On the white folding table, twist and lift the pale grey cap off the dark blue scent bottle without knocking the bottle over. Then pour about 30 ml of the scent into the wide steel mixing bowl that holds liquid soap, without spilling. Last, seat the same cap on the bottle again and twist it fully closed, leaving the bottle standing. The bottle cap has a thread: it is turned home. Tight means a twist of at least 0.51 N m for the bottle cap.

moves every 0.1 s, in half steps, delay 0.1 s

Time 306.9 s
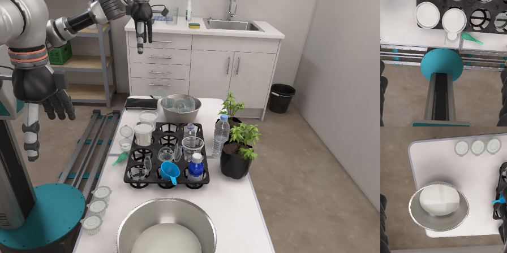C532 R434584368500600500496500600126t500425645i523574647m500574647r477574647e352530356 L463573504500600500504500400126t500576645i523426647m500426647r477426647e423552567

hold
B500497502
B500490508
B500481515
B500471523
B499461530
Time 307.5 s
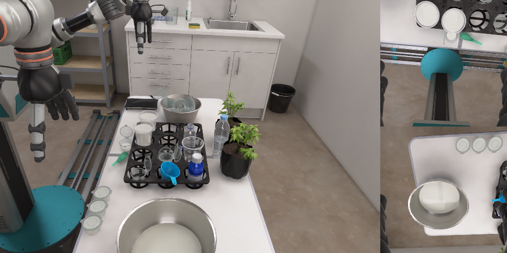C532 R440583365500600500492500600126t500425645i523574647m500574647r477574647e358530350 L463573503500600500509500400126t500576645i523426647m500426647r477426647e420552564

B498453536
B497447541
B494442545
B491438549
B489435551
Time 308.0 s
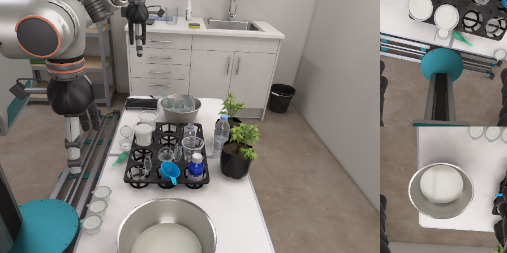C532 R459584355500600500476500597126t500425645i523574647m500574647r477574647e380530327 L459573495500600500524500403126t500576645i523426647m500426647r477426647e407552548

B487434551
B484435551
B482438550
B481442547
B480448543
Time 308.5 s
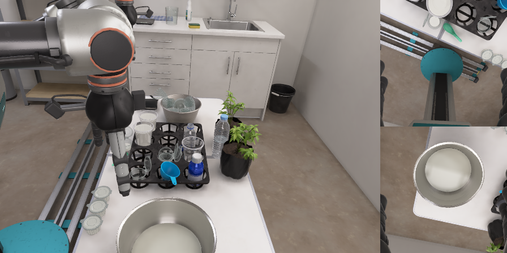C532 R477584346500600500457500591126t500425645i523574647m500574647r477574647e405530304 L451573483500600500543500410126t500576645i523426647m500426647r477426647e390552526

B481455538
B483463533
B486471526
B489478519
B493487512
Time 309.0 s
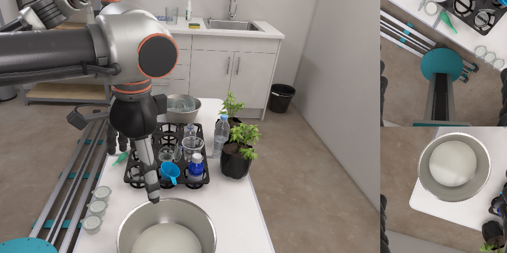C532 R485584342500600500447500585126t500425645i523574647m500574647r477574647e419530293 L443573476500600500553500415126t500576645i523426647m500426647r477426647e378552512

hold
hold
hold
hold
hold
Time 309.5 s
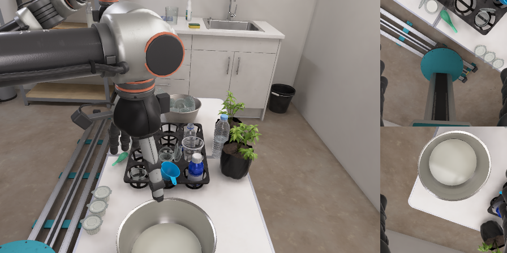C532 R486584343500600500447500585126t500425645i523574647m500574647r477574647e420530292 L443573477500600500553500415126t500576645i523426647m500426647r477426647e377552511

hold
hold
hold
R493512506504500500500t500503500i500497500m500497500r500497500 L500508500500504494500t500497500i500504500m500504500r500503500
R487526510510500497500t500509500i500491500m500491500r500491500 L502516496500506489500t500491500i500509500m500509500r500509500e485504522
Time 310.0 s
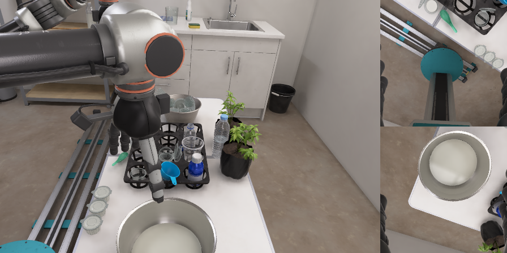C532 R485585343500600501447499585126t500425645i523573647m500573647r477573647e420531291 L443574476502600500552499415126t500575645i523427647m500427647r477427647e376552512

R480544518519500495500t500512500i500488500m500488500r500488500 L504524491499510482500t500488500i500512500m500512500r500512500e478510532
R470560525526500495500t500510500i500489500m500489500r500489500 L503530486497514475500t500489500i500511500m500511500r500511500
R464576531530500495500t500508499i500489499m500489499r500489499 L505538483499516471500t500491500i500511500m500511500r500511500
R461584536533500492500t500507499i500489499m500489499r500489499 L508542480498518469500t500493500i500511500m500511500r500511500
R461586538535500493500t500506500i500489500m500489500r500489500 L512542475498518467500t500494500i500511500m500511500r500511500
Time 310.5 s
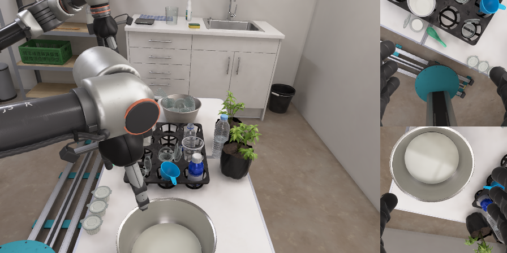C532 R477602351506597525446482582098t500439645i523555647m500555647r477555647e417549276 L445583472525597497539488409099t500561646i523444647m500444647r477444647e371558522

R460584540535500493500t500507500i500488500m500488500r500488500 L513542473498518467500t500494500i500504500m500504500r500504500
R461584542533500492500t500508500i500487500m500487500r500487500 L512542470498518469500t500493500i500504500m500504500r500504500
R466582546531502493500t500509500i500488500m500488500r500488500 L515544469498518469500t500492499r500503500
R488568562522506498500t500509500i500495500m500495500r500495500 L517544468498518469500t500495500i500505500m500505500r500505500
R511552574510510502500t500510499i500496500m500496500r500496500 L517544468498518469500t500501500i500501500m500501500r500501500
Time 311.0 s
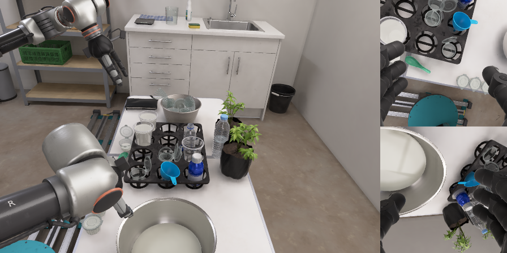C532 R469624365512585551446462575073t500449645i523539647m500539647r477539647e415565268 L449595463552585490517478404083t500552645i523451647m500451647r477452647e367569529

R530534575500512504500t500510500e598600529 L518540471499516471500t500498500i500501500m500501500r500501500
R538514570493514506500t500510500 L518536473497514475500t500489500i500506500m500506500r500506500
R547504565489516506500t500509500i500493500m500493500r500493500e622694582 L517534468497514475500t500497500i500499500m500499500r500499500
R555504570485520509500t500502500i500499500m500499500r500499500e621674621 L519540465499516471500i500499500m500499500r500499500
R560500585484520508500t500505499i500498500m500498500r500498500 L520544461500518470500
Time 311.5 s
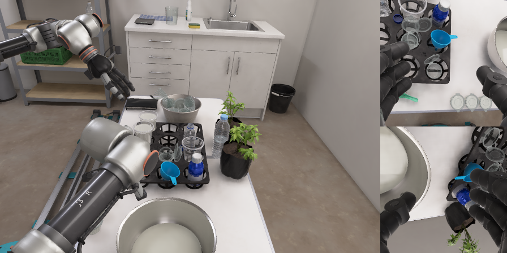C532 R480629385513588545460463584056t500461645i523535647m500535647r477535647e444604285 L455605454570569480497475403077t500548646i523453647m500453647r477453647e367580532

R558500591481520509500t500501500i500502500m500502500r500502500 L523546460498518467500
R556502590479520509500 L524544458497518466500
R557502588482518508500 L523544455498518467500
R558504586482518508500 L525546454498518467500
R558508584482520508500i500501500m500501500r500501500 L528546453498518467500
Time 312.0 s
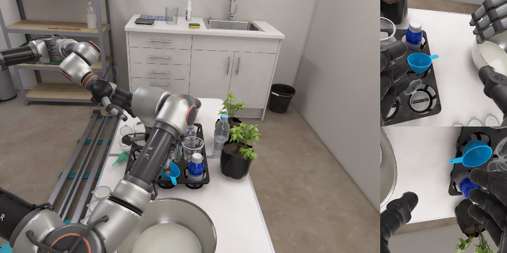C532 R496630409511596528478475594057t500462645i523536647m500536647r477536647e465613324 L462617441582545466473478406079t500550646i523452647m500452647r477452647e369596531

R558512584482520508500e531464614 L528546453498518467500
R557520582484520508500e522460609 L529546451498518467500
R558526580484520508500 L529546449498518467500
R556536579484520508500 L533548446498518467500e507594462
R554540574484520508500 L532546448498518469500e502602453
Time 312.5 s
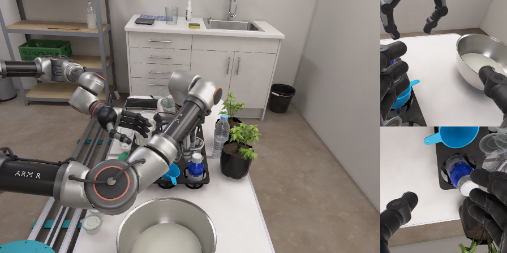C532 R511636432504599510498490599057t500461645i523537646m500537646r477537646e470605358 L470628427585519450452489413080t500550646i523452647m500452647r477452647e371617524

R546540562484518507500 L531544452499516471500e499598450
R535536547488514504500 L526538459498514473500e499580450
R525526530493510501500 L520530467498510480500e501556460
R516516513496506500500 L515520480499506487500e501534472
R507508503 L508510490500502494500e502516486
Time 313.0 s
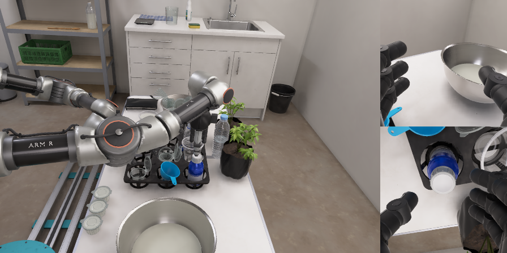C532 R519644444499600500510500600057t500461645i523537646m500537646r477537646e466597382 L476637417580501440440499420080t500550646i523452647m500452647r477452647e372634513

hold
hold
hold
R501506498497500501500t500505500i500496500m500496500r500496500
R501514498496500500500i500495500m500495500r500495500
